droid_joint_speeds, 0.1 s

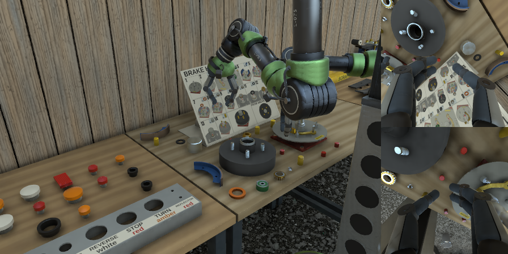R joints -46 -17 112 39 -91 97, 223 23 94, 0 -1 -100, 66 -75 1, 19, tips 0 -18 146, 12 17 147, -12 17 147. L joints -18 -17 130 -32 -88 -131, 380 183 202, 0 0 -100, 80 60 0, 30, tips 0 24 145, 12 -23 147, -12 -23 147. Torso joints 805. Base. Camera -429 914 618, 73 -54 -43, -61 -79 -5

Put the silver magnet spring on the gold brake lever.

[-0.57, 0.14, -0.24, -0.03, 0.15, 0.05, 0.85, 0.000, 0.000, 0.000, 0.000, 0.000, 0.000, 0.000, 0.000, 0.000, 0.00, 0.00, 0.00, 0.00, 0.00, 0.00, 0.76, 0.000, 0.000, 0.000, 0.000, 0.000, 0.000, 0.000, 0.000, 0.000, 0.000, 0.000, 0.000, 0.00]
